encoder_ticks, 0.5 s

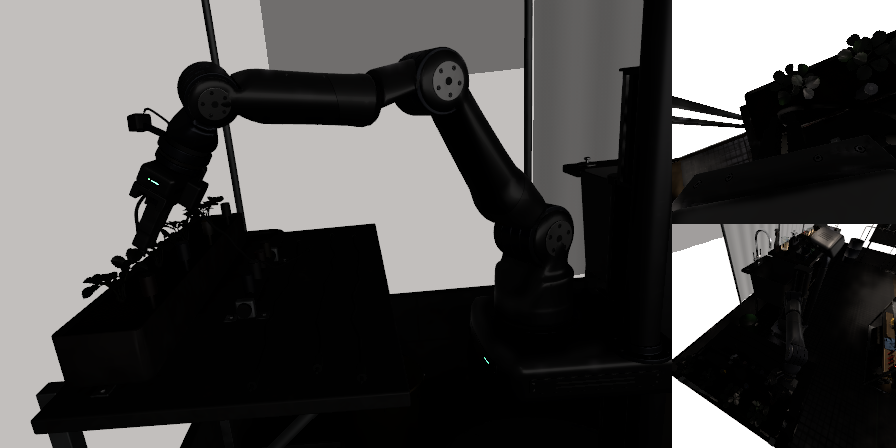R joints -27 42 40 -20 68 35, 686 241 180, 57 -6 -82, -10 -100 0, 11. Torso joints 341. Base. Camera 379 865 348, 6 -96 -27, -99 -3 -11
1741,2524,2507,1825,2824,2445,11,341,0,0,2048

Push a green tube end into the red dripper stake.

1743,2528,2544,1820,2785,2458,0,341,0,0,2048
